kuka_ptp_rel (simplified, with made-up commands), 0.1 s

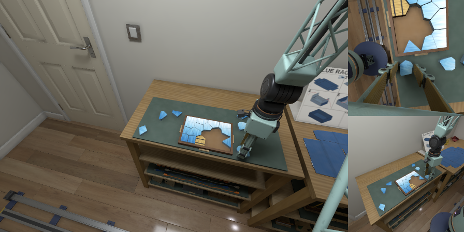R joints -1 27 141 0 13 106, 509 13 45, 0 0 -100, 96 -26 0, 60. Torso joints 65. Camera 57 230 674, 66 17 -73, 25 -97 0

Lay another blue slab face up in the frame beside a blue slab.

PTP_REL {A1 0.02, A2 0.05, A3 -0.08, A4 0.02, A5 0.12, A6 -0.53}
GRIP(42.4)
